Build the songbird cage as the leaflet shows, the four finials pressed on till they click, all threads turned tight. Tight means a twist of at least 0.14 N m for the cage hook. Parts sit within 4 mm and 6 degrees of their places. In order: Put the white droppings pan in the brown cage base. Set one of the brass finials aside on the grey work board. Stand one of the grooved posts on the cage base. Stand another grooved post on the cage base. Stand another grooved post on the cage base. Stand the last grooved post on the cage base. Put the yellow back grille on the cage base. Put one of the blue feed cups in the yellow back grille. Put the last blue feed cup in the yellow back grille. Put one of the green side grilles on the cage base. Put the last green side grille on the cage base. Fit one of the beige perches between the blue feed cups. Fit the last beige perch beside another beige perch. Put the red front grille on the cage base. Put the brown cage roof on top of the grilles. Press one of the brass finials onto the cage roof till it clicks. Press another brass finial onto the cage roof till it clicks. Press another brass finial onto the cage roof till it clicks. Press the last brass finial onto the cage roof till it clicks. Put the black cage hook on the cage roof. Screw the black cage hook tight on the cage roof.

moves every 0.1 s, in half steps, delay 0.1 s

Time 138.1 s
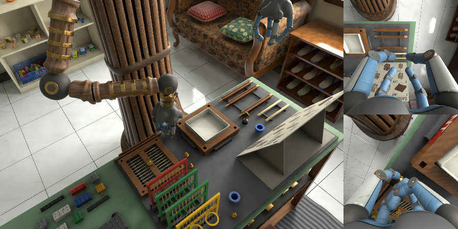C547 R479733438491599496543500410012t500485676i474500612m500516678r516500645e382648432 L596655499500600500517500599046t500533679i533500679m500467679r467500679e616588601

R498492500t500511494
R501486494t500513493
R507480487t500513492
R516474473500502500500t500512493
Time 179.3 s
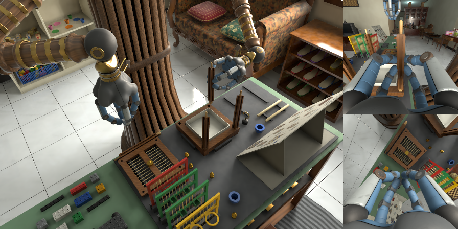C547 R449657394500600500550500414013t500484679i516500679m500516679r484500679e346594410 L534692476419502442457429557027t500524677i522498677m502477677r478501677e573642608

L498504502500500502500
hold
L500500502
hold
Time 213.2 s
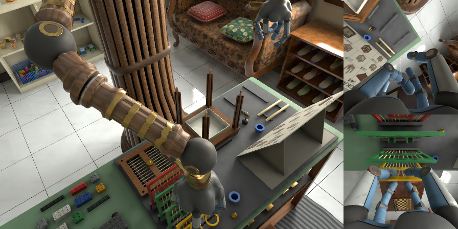C547 R507690328501600500599499483032t500474679i526500679m500526679r474500679e425575378 L596657499500600500435500576055t500537679i474500614m500463679r465500679e623535586

Rt500504500i495500500m500495500r505500500
Rt500504500i495500500m500495500r505500500
Rt500504500i495500500m500495500r505500500
Rt500504500i494500500m500494500r505500500
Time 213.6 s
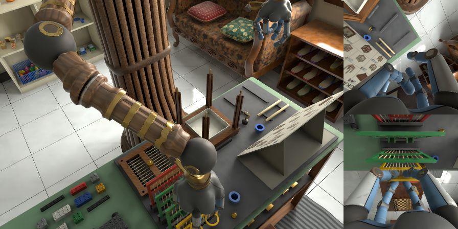C547 R507690328501600500599499483022t500479679i521500679m500521679r479500679e425575378 L596657499500600500435500576055t500537679i474500614m500463679r465500679e623535586

Rt500504501i494500500m500494500r505500500
Rt500504501i494500500m500494500r506500500
Rt500505500i499500499m500499499r506500500
Rt500502499i496501498m500496498r502500499
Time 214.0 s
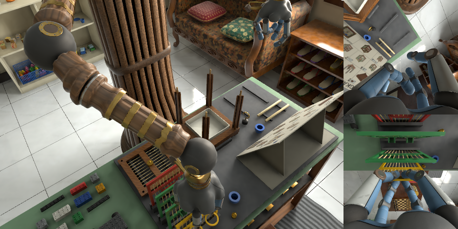C547 R507690328501600500599499483013t500483680i516499680m500516680r484500680e425575378 L596657499500600500435500576055t500537679i474500614m500463679r465500679e623535586

Rt500506496i490501494m501490494r508499494
Rt500510494i484501491m501483491r514498491
Rt500512493i481501489m502481489r518498489
Ri484503491
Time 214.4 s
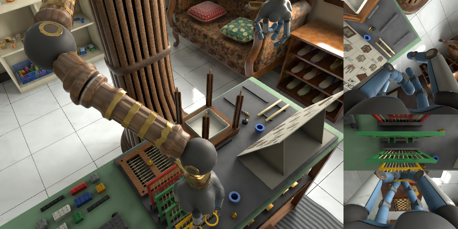C547 R507690328501600500599499483008t500485678i513498678m498513678r486501678e425575378 L596657499500600500435500576055t500537679i474500614m500463679r465500679e623535586

R498494502
R498488502i486505492r516497491
R498478502
R498466502500498502500
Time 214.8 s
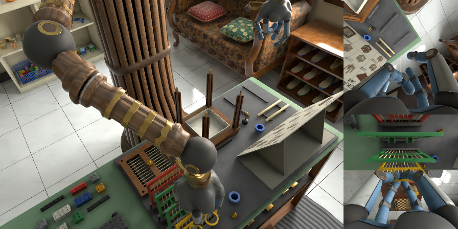C547 R507689328501600500599499483008t500486678i512498678m498513678r487501678e425574378 L596657499500600500435500576055t500537679i474500614m500463679r465500679e623535586

R500448502500496502500
R504434503500492500500i486506492m504483491r516496491e501466496
R508420502500484500500e505452497
R516408503502478500500e508450500
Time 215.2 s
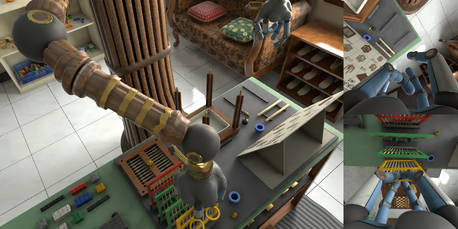C547 R508677328500600499599500488007t500486678i512498678m498513678r487501678e423568377 L596657499500600500435500576055t500537679i474500614m500463679r465500679e623535586

R520400504502472500500e515452499
R523396505500466500500i486507491m505483489r516495490e512458500
R526394503500464500500e520454502
R523394505502462500500e524456503
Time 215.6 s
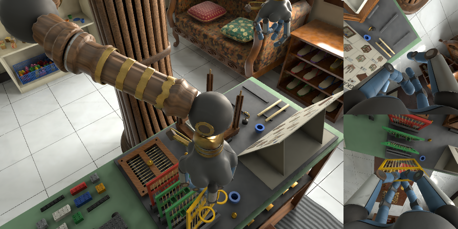C547 R513654329500600499599500512007t500486678i512498678m498513678r487501678e423556377 L596657499500600500435500576055t500537679i474500614m500463679r465500679e623535586

R525398509502462500500e523460505
R524408513500462500500i486508492r515494490e523464505
R522422523500458500500e517468506
R519438537500456500500e511474504
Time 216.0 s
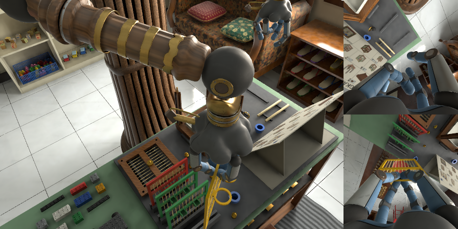C547 R519633331500600499591500541007t500486678i512498678m498513678r487501678e426545378 L596657499500600500435500576055t500537679i474500614m500463679r465500679e623535586

R515460554500454500500i486509492m506484490r515493491e504482503
R513476566502452500500e502488502
R512486572502452500500e504494501
R511490574500450500500e502496500
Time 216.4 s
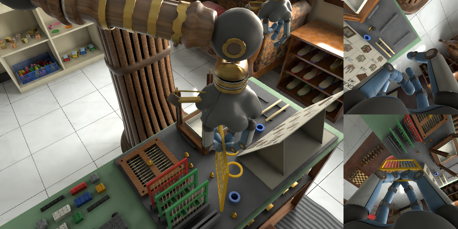C547 R523625343500600500571500571007t500486678i512498678m498513678r487501678e425539379 L596657499500600500435500576055t500537679i474500614m500463679r465500679e623535586

R511490576500450500500e502498500
R511490576502450500500i486510492m507483490r516492491e504500501
R511492576502448500500e510502500
R511492576502448500500e512500500
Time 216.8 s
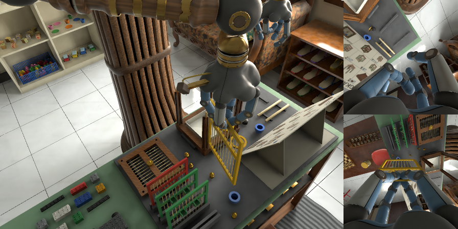C547 R526623360500600499538501593007t500486678i512498678m498513678r487501678e423537379 L596657499500600500435500576055t500537679i474500614m500463679r465500679e623535586

R511490576502450500500e512500500
R511490576500450500500t499511493i486511491r516491490e514502501
R511492576500450500500e516500501
R511492576502450500500e522504501
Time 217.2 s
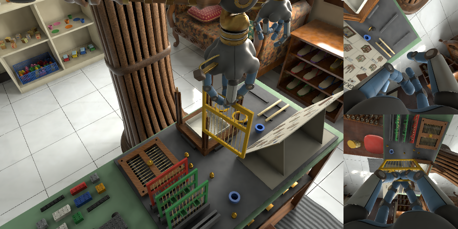C547 R529622377500600499499501600007t500486678i512498678m499513678r487501678e425536379 L596657499500600500435500576055t500537679i474500614m500463679r465500679e623535586

R511490576502450500500e522504501
R511492576502450500500e526506501
R511492574502450500500t499511494i486511492m508483490r516490490e528506502
R511492576500450500500e530506502
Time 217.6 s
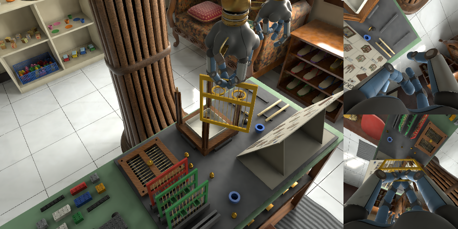C547 R532620393500600499461500592007t500486678i512498678m499513678r487501678e429535380 L596657499500600500435500576055t500537679i474500614m500463679r465500679e623535586

R511490576500450500500e532500505
R511490576502450500500e534502505
R510492571502448500500e536504505
R509494565502450500500
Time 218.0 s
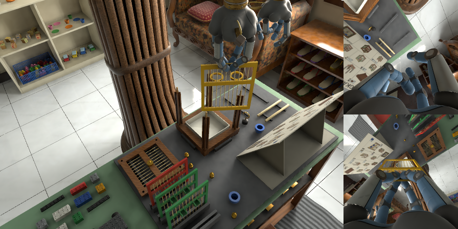C547 R536618410500600499428500570008t500486678i513498678m499513678r487501678e435535381 L596657499500600500435500576055t500537679i474500614m500463679r465500679e623535586

R507496557502450500500
R505498546500450498500e526512503
R503504533500454498500t499511493m509483489e520512502
R500508520502462500500e516514501
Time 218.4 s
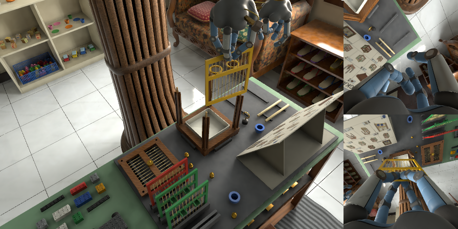C547 R538618422500600499407500537008t500486678i513498678m499513678r487501678e441536381 L596657499500600500435500576055t500537679i474500614m500463679r465500679e623535586

R497512514502472500500
R498512510500480498500
R497508505500488498500
R496506501500496500500
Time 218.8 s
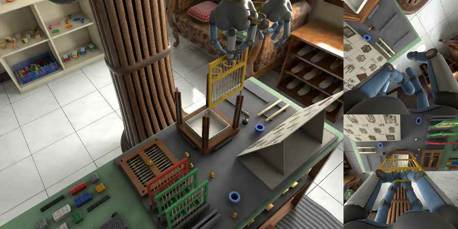C547 R538621424500600500402500517007t500486678i513498678m499513678r487501678e443539381 L596657499500600500435500576055t500537679i474500614m500463679r465500679e623535586

hold
hold
hold
R498500502500500502500
R496506499499500504500
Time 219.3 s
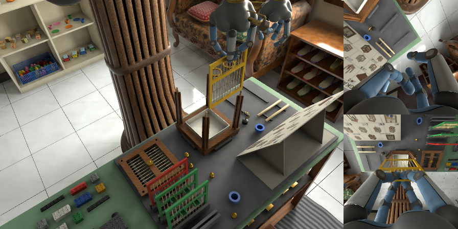C547 R538622424500600500401500517007t500486678i513498678m499513678r487501678e444540381 L596657499500600500435500576055t500537679i474500614m500463679r465500679e623535586

R496512499t499511493m510483489
R496518499498502502500t499511493i485511491
R496522499t499511493r515490490
R496522499t499511494e506512499
